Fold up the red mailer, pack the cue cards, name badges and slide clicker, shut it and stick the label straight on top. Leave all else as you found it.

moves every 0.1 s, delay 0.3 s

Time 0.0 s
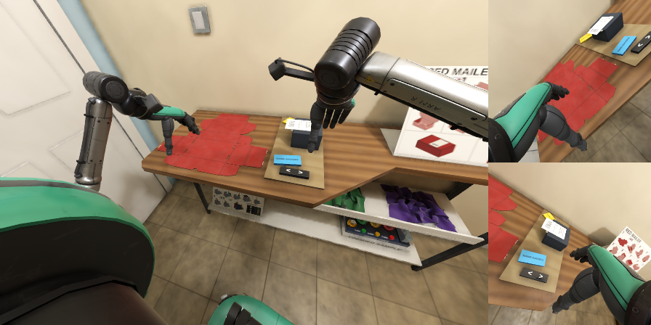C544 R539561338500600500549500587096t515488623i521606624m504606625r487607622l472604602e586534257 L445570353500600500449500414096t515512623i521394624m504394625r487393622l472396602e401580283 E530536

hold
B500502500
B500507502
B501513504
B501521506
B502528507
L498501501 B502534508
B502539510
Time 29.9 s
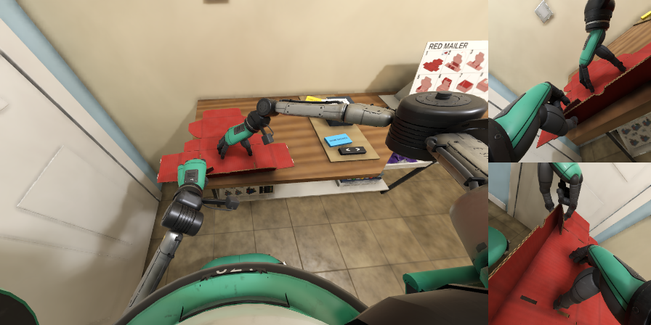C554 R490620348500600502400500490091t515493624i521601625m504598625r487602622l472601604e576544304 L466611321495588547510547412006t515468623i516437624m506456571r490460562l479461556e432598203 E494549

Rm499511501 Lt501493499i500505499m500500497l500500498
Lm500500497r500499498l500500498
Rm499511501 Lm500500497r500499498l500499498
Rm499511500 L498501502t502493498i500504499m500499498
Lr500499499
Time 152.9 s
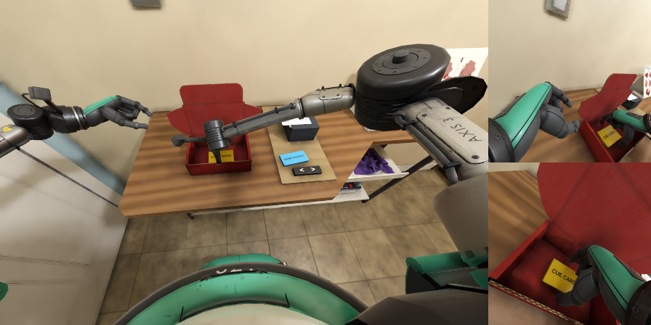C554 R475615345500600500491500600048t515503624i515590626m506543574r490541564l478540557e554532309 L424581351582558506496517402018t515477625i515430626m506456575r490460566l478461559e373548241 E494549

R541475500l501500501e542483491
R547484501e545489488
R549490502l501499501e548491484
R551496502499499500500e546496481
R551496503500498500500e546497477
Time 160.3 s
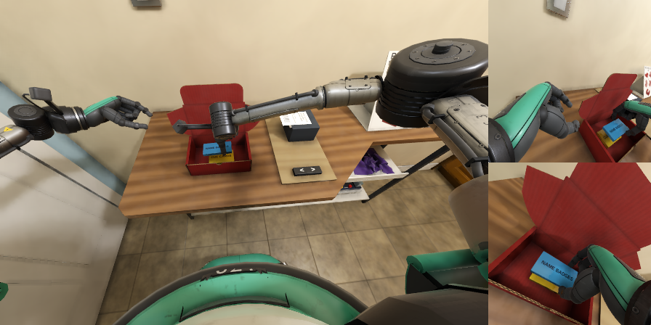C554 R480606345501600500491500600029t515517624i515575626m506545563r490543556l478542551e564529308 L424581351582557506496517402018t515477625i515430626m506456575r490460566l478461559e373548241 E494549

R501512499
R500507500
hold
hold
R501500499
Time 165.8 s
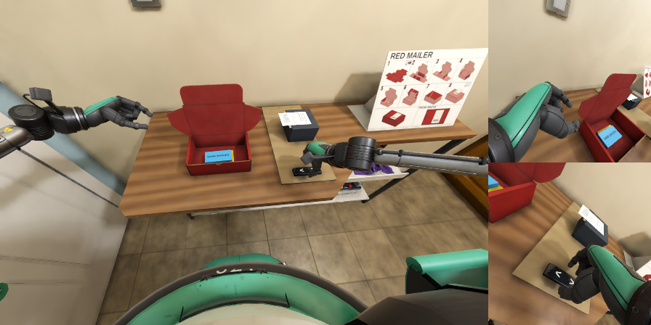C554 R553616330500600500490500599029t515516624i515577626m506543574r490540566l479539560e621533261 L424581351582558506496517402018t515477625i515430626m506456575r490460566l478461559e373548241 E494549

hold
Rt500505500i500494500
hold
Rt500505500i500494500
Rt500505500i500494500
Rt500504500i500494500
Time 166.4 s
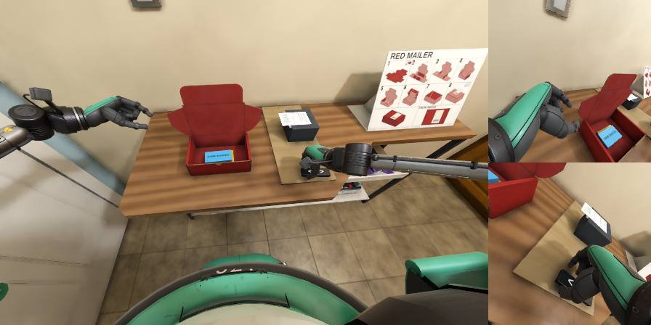C554 R553618330500600500490500599026t515518624i515574626m506544575r490540566l479539560e620533262 L424581351582558506496517402018t515477625i515430626m506456575r490460566l478461559e373548241 E494549

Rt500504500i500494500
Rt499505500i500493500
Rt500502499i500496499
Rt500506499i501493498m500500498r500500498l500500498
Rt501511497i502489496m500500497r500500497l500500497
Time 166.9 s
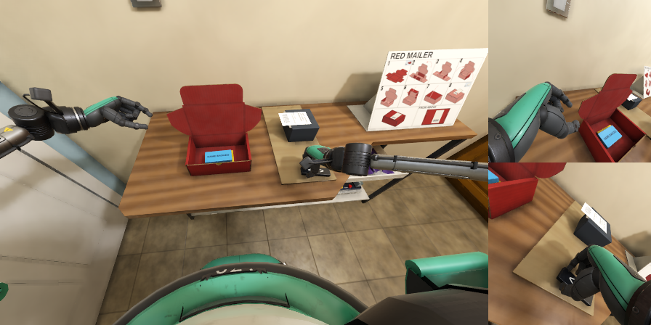C554 R553618330500600500490500599017t515523625i515567626m506544575r490540566l479539560e620533262 L424581351582558506496517402018t515477625i515430626m506456575r490460566l478461559e373548241 E494549

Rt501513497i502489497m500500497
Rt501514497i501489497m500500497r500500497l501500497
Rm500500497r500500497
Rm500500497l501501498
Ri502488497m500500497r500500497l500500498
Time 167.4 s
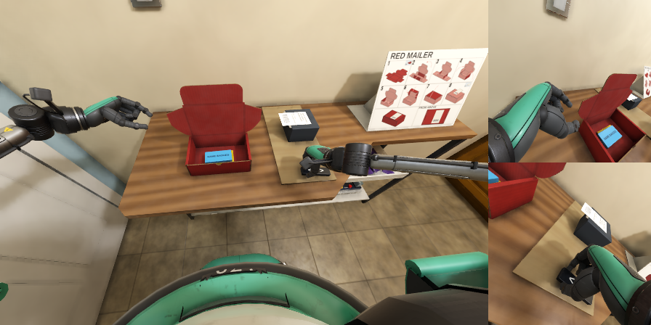C554 R553618330500600500490500599015t515524624i516565625m507544572r490540564l479539557e620533262 L424581351582558506496517402018t515477625i515430626m506456575r490460566l478461559e373548241 E494549

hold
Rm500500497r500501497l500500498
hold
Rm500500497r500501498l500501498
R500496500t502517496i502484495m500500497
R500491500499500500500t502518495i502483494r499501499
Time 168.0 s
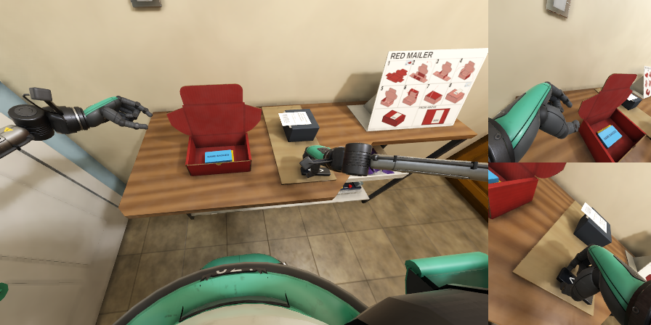C554 R553618330500600500490500599015t515525624i515565626m507544567r490540559l479540553e620533262 L424581351582558506496517402018t515477625i515430626m506456575r490460566l478461559e373548241 E494549

R500487500498500500500t502519495i503482494m500501498l500501499
R500486500498500500500r500501499
R499481501496500499500
R499471502492500499500
R499463502489500499500r499501499
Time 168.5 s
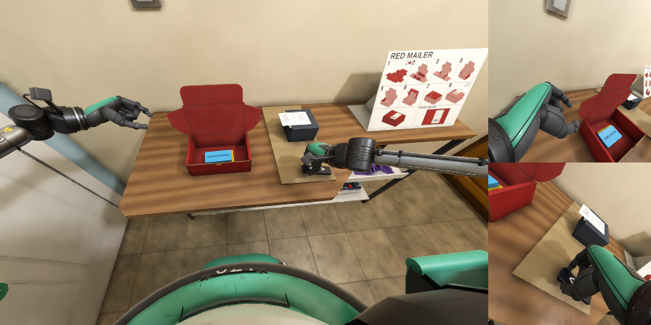C554 R553615330500600499490501599014t515525624i515564625m507545563r490542557l478541552e621533261 L424581351582558506496517402018t515477625i515430626m506456575r490460566l478461559e373548241 E494549

R500460502488500499500e498487507
R500468501491500499500
R499483501
R500496500
hold
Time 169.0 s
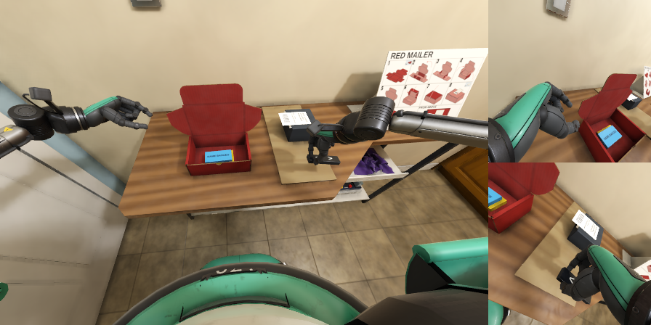C554 R553598330501599484490517598015t515525624i515564625m507545562r490543556l478541551e621528261 L424581351582558506496517402018t515477625i515430626m506456575r490460566l478461559e373548241 E494549

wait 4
R500500500
hold
hold
R480499508502500500500
R460498516505500500500
R450497520507500500500
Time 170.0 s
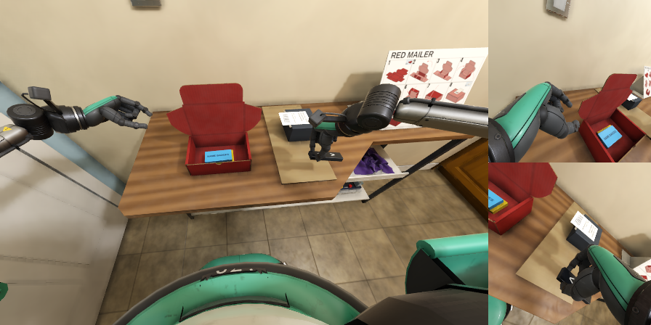C554 R553596330502598482490519598015t515525624i515564625m507545562r489543556l478541551e620527262 L424581351582558506496517402018t515477625i515430626m506456575r490460566l478461559e373548241 E494549

R451497519507500501500t503519495e471490543
R451497516507500501500
R451498513506500501500
R449500508504501501500
R448501505503501501500
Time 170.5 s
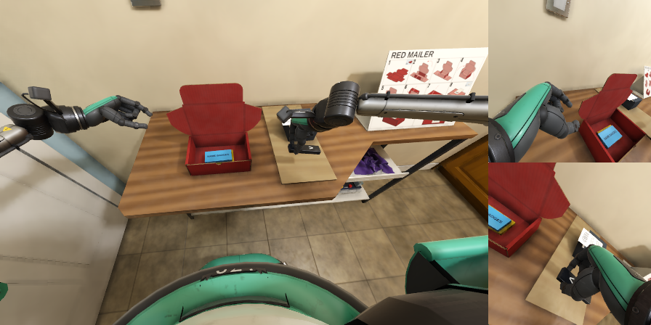C554 R538595337502599488490512599015t515525624i515564625m507545562r489543556l478541551e611523279 L424581351582558506496517402018t515477625i515430626m506456575r490460566l478461559e373548241 E494549

R448502503503500500500e456500531
R448503502503500500500e456500527
R448502502e455502523
R448502502502500501500e452505520
R449505502502500501500e452506516
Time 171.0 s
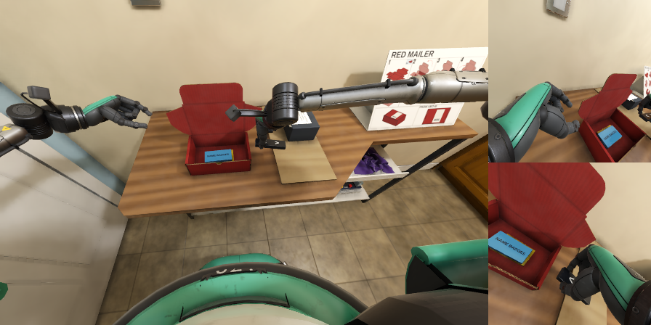C554 R511595342500600496491504599015t516525624i515564625m507545562r489543556l478541551e591522298 L424580351581558506496517402018t515477625i515430626m506456575r490460566l478461559e373548241 E494549

R449509502e451509513
R450510502e451510509
R454515501501500500500e454513505
R469519500
R487524500
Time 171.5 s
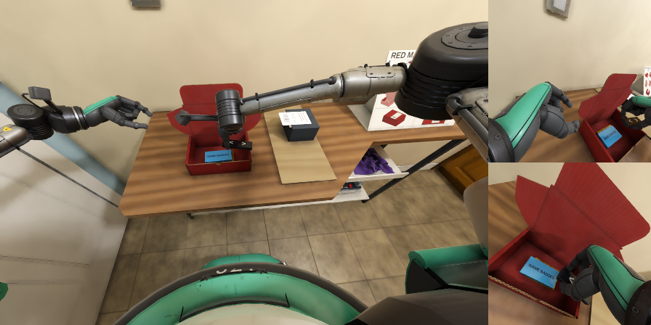C554 R481598344500600499491501600015t516525624i515564625m507545562r489543556l478541551e565525308 L424580351582558506496517402018t515477625i515430626m506456575r490460566l478461559e373548241 E494549

R499522500
R502517500
R501513500
R500512500
R500507500
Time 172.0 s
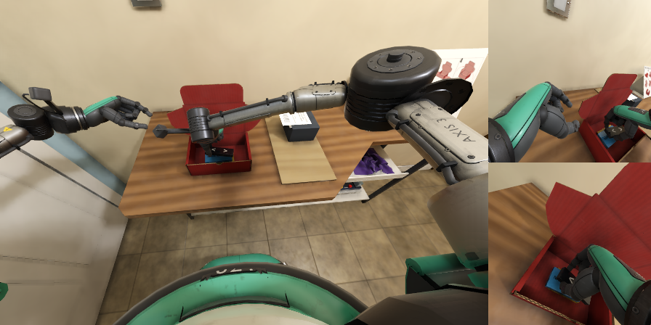C554 R468608344500600500491500600015t516525624i515564625m507545562r489543556l478541551e551532309 L424581351582558506496517402018t515477625i515430626m506456575r490460566l478461559e373548241 E494549

hold
hold
hold
hold
Rt501510498i501491498 L503502514500499500500
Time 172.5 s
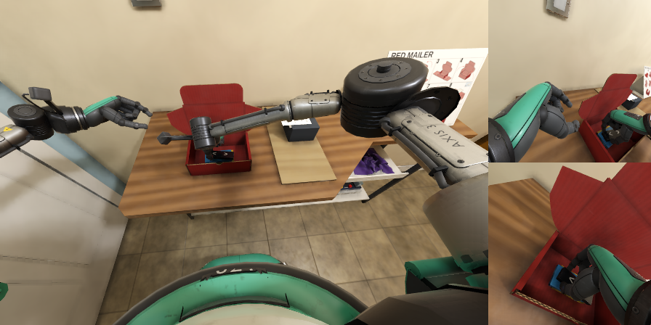C554 R468613344500600500491500600015t516525624i515564625m507545562r489543556l478541551e550535309 L424581351582558506496517402018t515477625i515430626m506456575r490460566l478461559e373548241 E494549

R500498500t499500500i500499500 L505503526500498500500
R500489501t500499500i500501500 L506502521
R503478500t500498500i500501500e505485501
R513468497t500498500i500502500e517479501 L500499500
R525465494t500498500i500502500e531477499
R539473497t500493500i500509500m500499504r500500503l500500502e542482496
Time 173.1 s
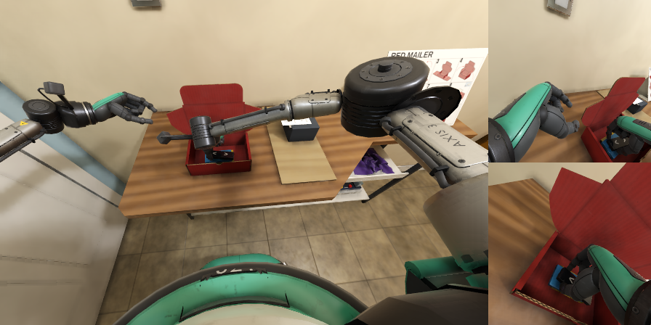C554 R468612344500600500491500600017t515523625i515566626m507545562r489543556l478541551e551535309 L425582358581557507497517402018t515477625i515430626m506456575r490460566l478461559e375551247 E494549

R548483501t500495500m500499506r500499504l500499503e548487492
R552490503499500502500t500497500m500500506r500498507l501498506e551492488
R552491503499500504500m499500506e557494482
R551490503499500509500m499500506r500500504l500500503e560498475 L500500500
R548488504498500514500r500500502l500500502e562501467
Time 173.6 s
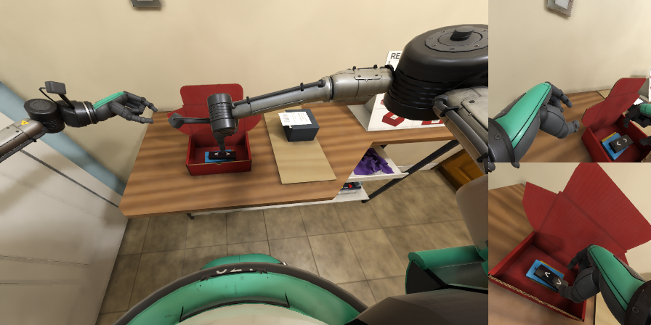C554 R483598344500600501491499600026t515517625i515574626m507544566r490542558l478541553e567525308 L425582358581558508497517402018t515477625i515430626m506456575r490460566l478461559e375551247 E494549

R546488504498500517500m500500502r500500502e560505460
R543488504498500518500m500500501e554507456
R540490505498500518500r500500502l501500501e544507457
R535491507498500518500e534505461
R526491513498500518500
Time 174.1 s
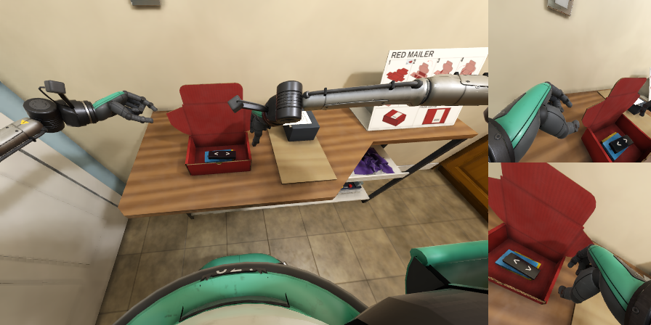C554 R507592345481598499491500600028t515517625i515576626m506544573r490541564l478539558e598524293 L425581358581558508497517402018t515477625i515430626m506456575r490460566l478461559e375551247 E494549

R517491518498500518500
R510493521498500518500
R506493524498500519500
R503493525498500519500
R502492525499500518500
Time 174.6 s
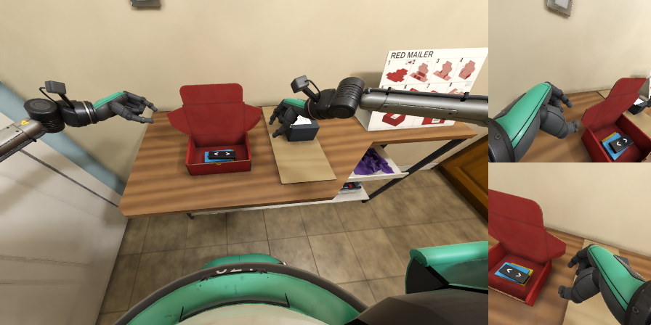C554 R522587350450586495491500600028t515517625i515576626m506544574r490541566l479539559e613527276 L425581358581558508497517402018t515477625i515430626m506456575r490460566l478461559e375551247 E494549

R503493525499500518500
R503494523499500517500
R502496514499500511500
R500498505
hold
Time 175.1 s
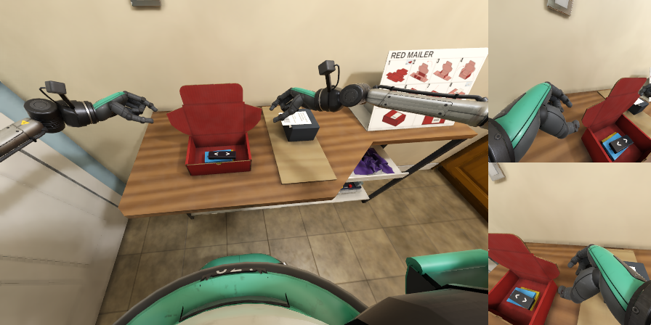C554 R523582363425565493490500600028t515517625i515576626m506544574r490541566l479539559e612532277 L425582358581558508497517402018t515477625i515430626m506456575r490460566l478461559e375551247 E494549

hold
hold
hold
R493500499t500506500i500494500 L507500500498498500500
R486500498 L516499500496497499500e496485503
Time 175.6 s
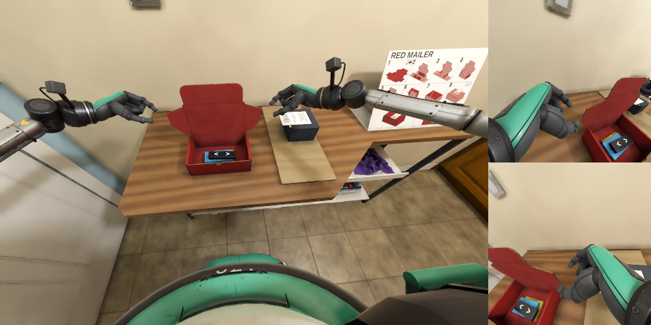C554 R523581367419558492490500600028t515517625i515576626m506544574r490541566l479539559e611536278 L425582358581558508497517402018t515477625i515430626m506456575r490460566l478461559e375551247 E494549

R482499497 L519498500495496499500e494472506
R482499498t500504499i500495499 L517498501495496499500e495465509
R482500498t500501500i500499500 L517499501495496499500e498466511
R481500498 L519501500494495499500e500466511
R479500498501500501500 L522501500493495499500e503465514
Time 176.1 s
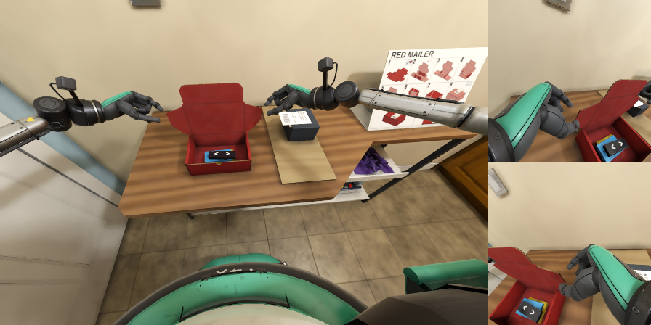C554 R518581366419558492490500600020t515522625i515571626m506544574r490541566l479539559e610535280 L431581358582557508501512401018t515477625i515430626m506456575r490460566l478461559e374545248 E494549

R479500498 L520500500494495499500e505469515
R488500499500500500500 L511500500496497500500e504479509
hold
hold
hold
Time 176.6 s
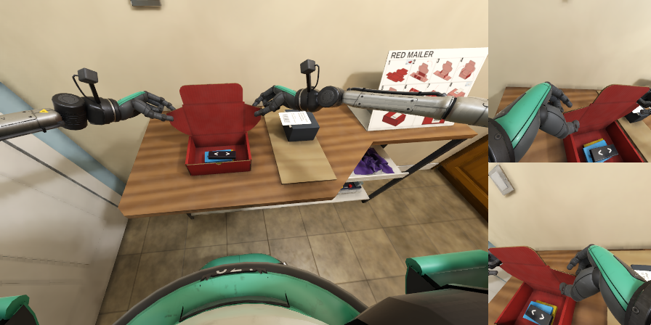C554 R507581365418557492490499599019t515523625i516570626m506544574r490541566l479539559e606531285 L441581358582557509510501400018t515477625i515430626m506456575r490460566l478461559e375528255 E494549

hold
R500500500
hold
L500500500
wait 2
Rt500501500i500497500 Lt500498500i499502500
Rt500505500i500493500 Lt500494500i500506500
hold
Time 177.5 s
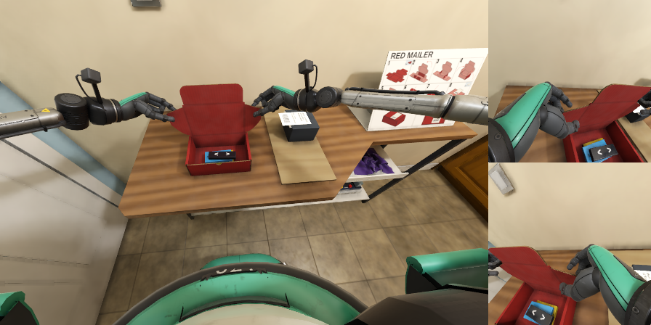C554 R507581365418557492490500600019t515523625i516570626m506544574r490541566l479539559e605530286 L441582358582557509510500401018t515477625i515430626m506456575r490460566l478461559e375526256 E494549

Rt500505500i500493500 Lt500495500i500507500
Rt499505500i500493500 Lt500495500i500506500
Rt499505500i500493500 Lt500496500i500506500
Rt500505500i501492500 Lt500495500i501507500
Rt500505500i501492499 Lt500495500i501507500
Rt500505500 Lt500495500i501507500
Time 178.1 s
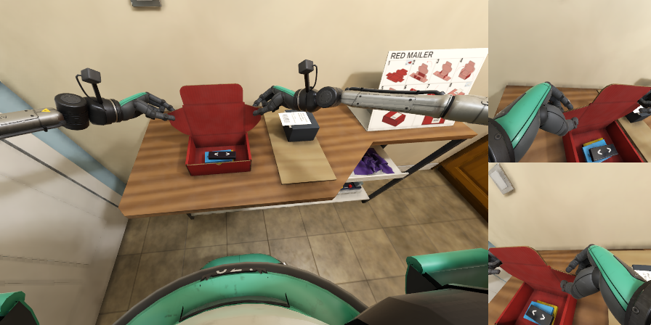C554 R507581365418557492490500600008t515529625i516561626m506544574r490541566l479539559e605531286 L441582358582557509510500401007t515470625i515438626m506456575r490460566l478461559e375526256 E494549

Rt500505500 Lt500495500i501506499
Rt500505500 Lt500495500
Rt501506498i501494498r500500499 Lt500498499i500504499
Rt501513495i502486495m500500497r500500497l500500498 Lt501490496i502512496m500500498r500500499l500500499
Rt502520491i504478490 L501500500t502482493i504520492m500500497r500500497l501500497
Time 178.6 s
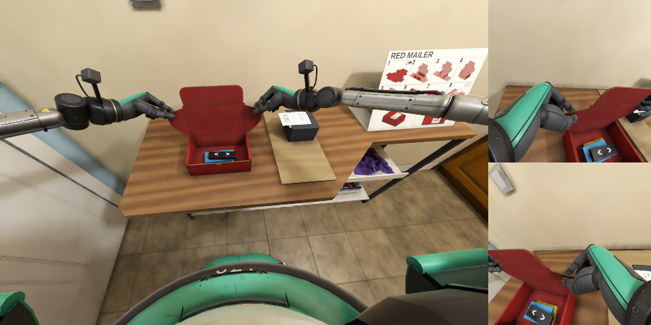C554 R507581365418557492490500600000t515536625i517552626m506544574r490541566l479539559e605531286 L441582358582557509510500401000t515463625i517447626m506456575r490460566l478461559e375526256 E494549

Rm500500497r500500497l501500497 Lt502478491i504523490m500500497
Rt502521492i504478490m500500497r500500497 Li504521491m500500497r500500497l501499497
Ri504479490m500500497l501501498 Lt503476490m500500497r500500497l501499497
Rm500500497r500500497l501501498 Lt503477491m500500497
Rm500500497l500500498 Lm500500497r500500497l500500498
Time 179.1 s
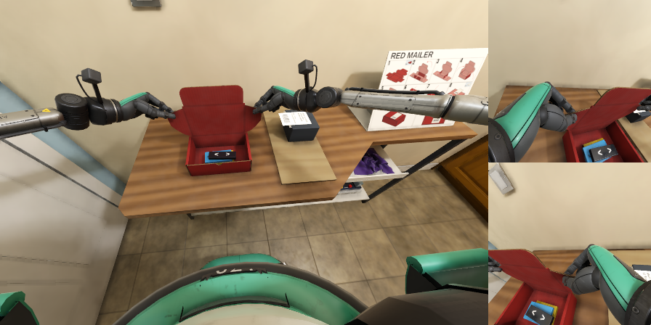C554 R507581365419557492490500600000t515538624i517550625m506544571r490541563l479539557e605530286 L441582358582557509510500401000t515462625i517450625m506456572r490460563l479461557e375526256 E494549

Rt503522491m501500497r500501497l500500498
Lm500500497r500499497l500500498
Rm500500497r500501497l500501498e502508498
Re503517496 Lm500500497l500499498
Re503523494 Lm500500497r499499499
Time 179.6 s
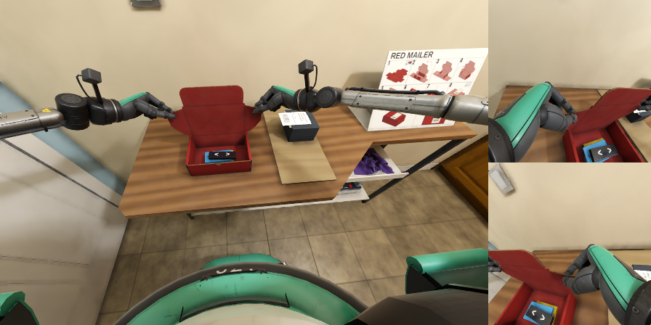C554 R507581365419557492490500600000t515538624i517550625m506544566r490541559l479540554e605530286 L441582358582557509510500401000t515463625i517451625m506456568r490460559l479460554e375526256 E494549

Rm500501499r500501499l500501499e502521494
Re501522494
Re500522495 Lm500499499r500499499l500499500
Re499522495
Re498522494
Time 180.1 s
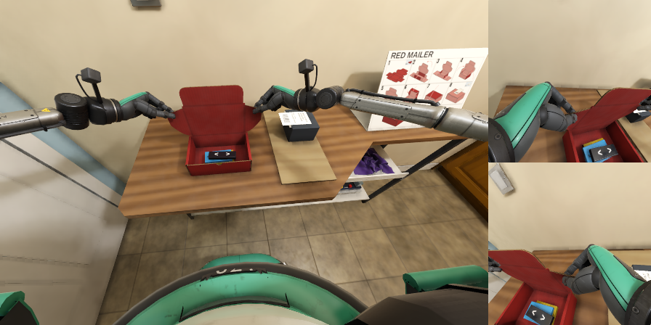C554 R507581365419557492490500600000t515538624i517550625m506544563r490542557l478541551e606538284 L441582358582557509510500401000t515462625i517451625m506456563r490459557l478459551e375526256 E494549

Re497523494
R500500499e495524494
Re494525494
Re492526493
Re490527494
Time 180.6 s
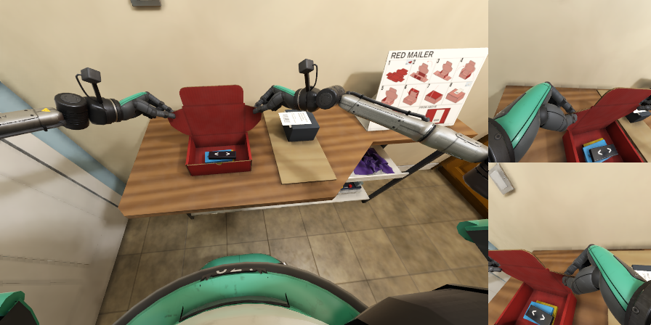C554 R507581365418557492490499600000t515538624i517550625m506545563r490542556l478542551e606550281 L441581358582557509510500401000t515462625i517450625m506455562r490458556l478458551e375526256 E494549

Re488528493
Re485529493
R499500499500501500500e484527492 L500499499500499500500
R500501497500508500500e493518490 L501499498500492500500
R500501495500515500500 L502499496500485500500
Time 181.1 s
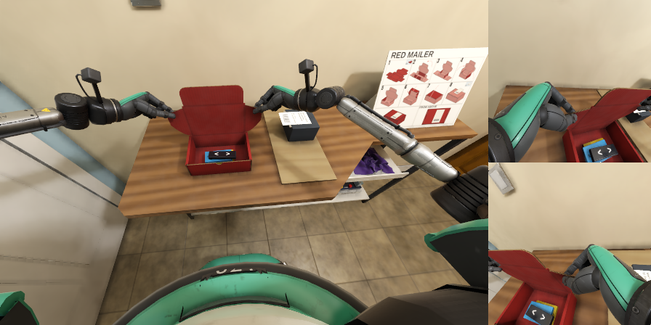C554 R507581365418557492490499600000t515538624i517550625m506545563r490542556l478542551e601563278 L441581358582557509510500401000t515462625i517450625m506455562r490458556l478458551e375526256 E494549

R499501493500518500500 L503499494500482500500
R498501492500519500500 L503499493500481500500
R497501492500519500500 L504500493500481500500e500491497
R496501490500519500500 L505501492500481500500
R495501489500519500500 L506501490500481500500t505477491r500499499
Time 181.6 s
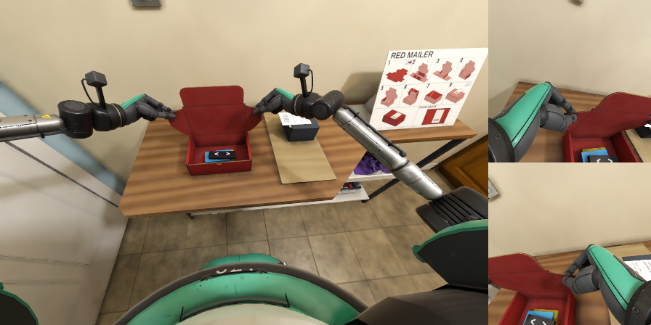C554 R508581364419557509511500599000t515538624i517550625m506545563r490542556l478542551e598573272 L441581357578557525531500405000t514462624i517450625m506455562r490458556l478458551e375520255 E494549

R494501489500519500500 L507500490500481500500e500507503
R492501489500519500500 L509500491500482500500e501510507
R490501489500517500500t505519493r500501499 L510501492500483500500e504509511
R488501489500516500500 L512500492500483500500e506508516
R487501489500516501500 L513500492500484500500e509509520
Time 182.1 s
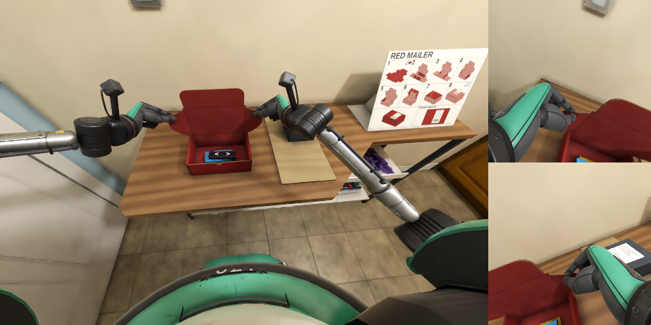C554 R508581361426558534541499591000t513540624i517551625m506545563r490542556l478542551e591583266 L442582354566557549559501419000t513460624i517449626m506455562r490457556l478458551e375519254 E494549

R485501490500514501500t506516493 L514500494500486500500t507481492e510510521
R485501491500512500500 L515500495500487500500e512512523
R485501493500511500500 L515500496500488499500e512513522
R485501493500511500500 L514501497500489499500e512518520
R482501494500512500500 L516500499500488500500e515524522
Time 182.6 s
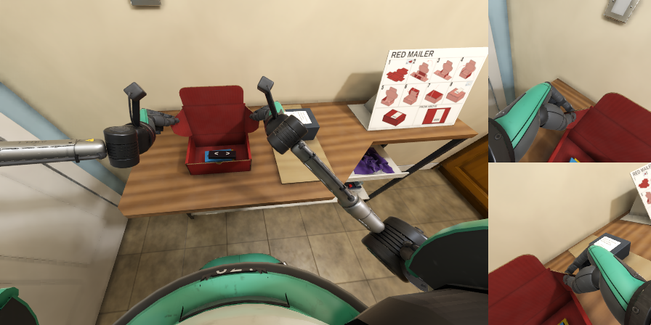C554 R505581357441557557569500573000t515540624i516552626m506545563r490543556l478542551e578592264 L445582351547557567581501442000t515459624i516448626m506455562r490457556l478458551e377523260 E494549

R480501495500512500500t501519493 L518501499500487500500e519528524
R483502493501508500500 L515503496501491500500t502479491e516526517
R489505490502503500500 L510505493502496500500e508522506
R493509485503500501500 L507509487503499500500e502522498
R494513481504498501500 L506513483505501500500e499526492
